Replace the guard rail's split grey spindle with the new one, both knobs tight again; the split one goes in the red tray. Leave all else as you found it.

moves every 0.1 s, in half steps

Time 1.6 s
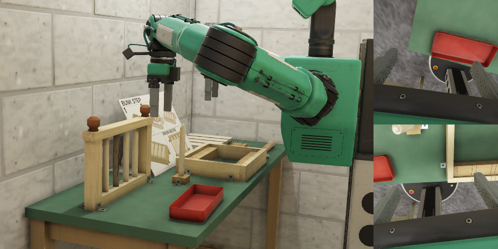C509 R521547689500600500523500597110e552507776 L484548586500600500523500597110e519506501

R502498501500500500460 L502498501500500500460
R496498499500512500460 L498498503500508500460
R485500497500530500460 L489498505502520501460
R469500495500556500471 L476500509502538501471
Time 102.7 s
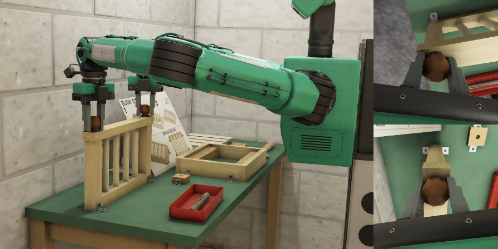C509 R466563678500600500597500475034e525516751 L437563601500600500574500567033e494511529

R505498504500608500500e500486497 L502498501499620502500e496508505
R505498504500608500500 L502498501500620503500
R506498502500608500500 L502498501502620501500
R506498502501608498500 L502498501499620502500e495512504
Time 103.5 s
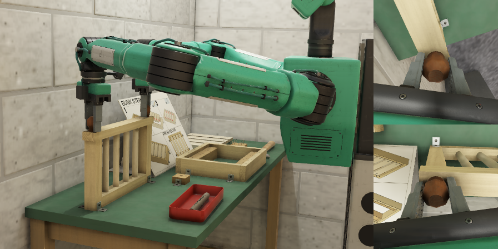C509 R466563679500600500477500403033e527511751 L436563602501600500556500417033e493515528

R503498502500574500500e499486494 L503498502502584501500
R503498502500544500500 L504498501499550502500
hold
hold
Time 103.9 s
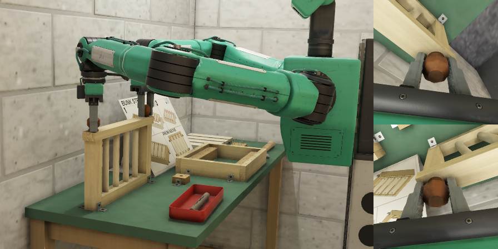C509 R466563679500600500447500416034e527509750 L436563602500600500520500402033e493516528

hold
R503498502500504500536 L503498500500500500537
hold
hold
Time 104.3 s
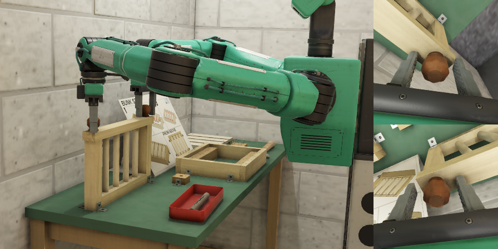C509 R466563679500600500445500416069e527509750 L437563601500600500520500402065e493516528

hold
R502490501 L503490502
R502476501 L503474502
R502456501 L503454502
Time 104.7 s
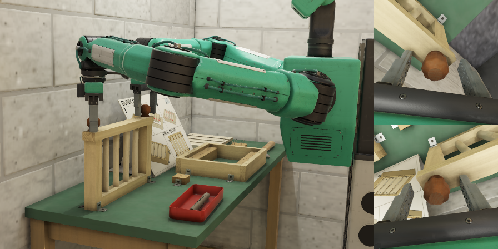C509 R466561679500600500445500417070e527508750 L437561601500600500520500402070e493515528

R504436501 L503436502e501470513
R504424501 L503424500
R502420501 L503418500
R502428501 L502426501
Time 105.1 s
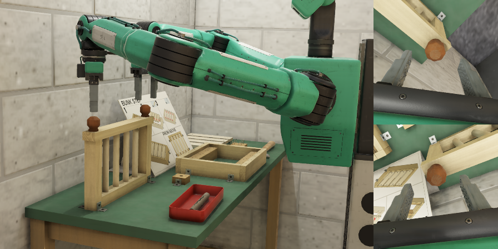C509 R466546679500600500445500416070e528501748 L437547601500600500520500402070e494509530

R502448501 L503450502
R502470501 L503470502
L502486501
hold
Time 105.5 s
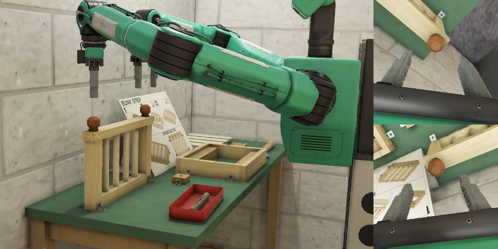C509 R466539679500600500445500416070e529498747 L437540602500600500520500402070e494506532

hold
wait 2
R504498501
R506498502
hold
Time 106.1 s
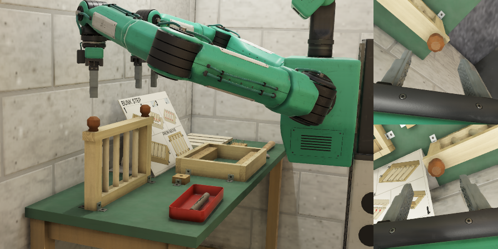C509 R466539679500600500445500417070e529498747 L436540602500600500520500402070e494506532

R503498502
hold
hold
hold
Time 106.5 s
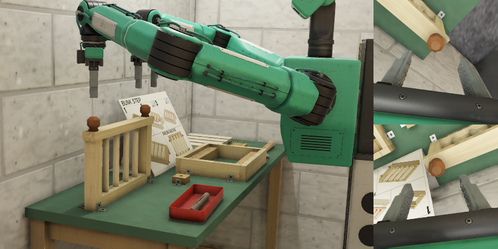C509 R466539679500600500445500416070e529498747 L436540602500600500520500402070e494506532

hold
hold
hold
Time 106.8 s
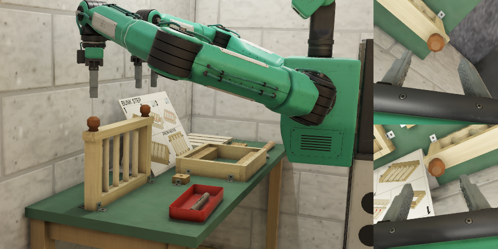C509 R466539679500600500445500416070e529498747 L436540602500600500520500402070e494506532

hold
hold
hold
hold
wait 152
done
